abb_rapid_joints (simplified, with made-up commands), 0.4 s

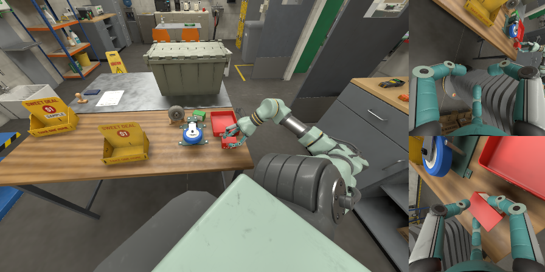R joints 142 124 -135 112 -110 89 -77, 321 -468 894, 45 46 -77, -54 -55 -64, 42, tips 0 -23 147, 28 15 149, -28 15 149. L joints 90 81 -80 122 -79 71 -56, 403 252 1077, 21 -68 -71, 20 -68 71, 43, tips 0 29 133, 25 -15 132, -26 -15 133. Torso joints 372. Base. Head -45 47. Camera 80 -57 1406, 48 -48 -73, -70 -71 0
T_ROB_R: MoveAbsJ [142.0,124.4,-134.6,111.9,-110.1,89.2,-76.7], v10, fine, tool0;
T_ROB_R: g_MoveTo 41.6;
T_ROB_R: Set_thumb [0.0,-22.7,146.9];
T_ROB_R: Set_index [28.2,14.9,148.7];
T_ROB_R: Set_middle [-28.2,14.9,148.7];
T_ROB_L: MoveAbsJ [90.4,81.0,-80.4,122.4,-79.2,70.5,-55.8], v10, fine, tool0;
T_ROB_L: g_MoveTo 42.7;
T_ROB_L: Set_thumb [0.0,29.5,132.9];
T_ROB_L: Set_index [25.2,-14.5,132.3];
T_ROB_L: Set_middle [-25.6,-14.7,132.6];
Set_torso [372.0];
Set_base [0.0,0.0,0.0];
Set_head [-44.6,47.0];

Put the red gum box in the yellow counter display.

T_ROB_R: MoveAbsJ [141.3,119.4,-122.9,119.7,-112.0,97.9,-62.5], v200, fine, tool0;
T_ROB_R: g_MoveTo 26.7;
T_ROB_R: Set_thumb [0.0,-23.2,147.1];
T_ROB_R: Set_index [23.4,13.5,147.8];
T_ROB_R: Set_middle [-22.7,13.7,147.7];
T_ROB_L: MoveAbsJ [90.5,80.9,-80.4,122.3,-79.2,70.6,-55.8], v10, fine, tool0;
T_ROB_L: g_MoveTo 43.0;
T_ROB_L: Set_thumb [0.0,29.4,132.9];
T_ROB_L: Set_index [25.3,-14.9,132.7];
T_ROB_L: Set_middle [-25.6,-14.6,132.7];
Set_base [0.0,-0.1,0.0];
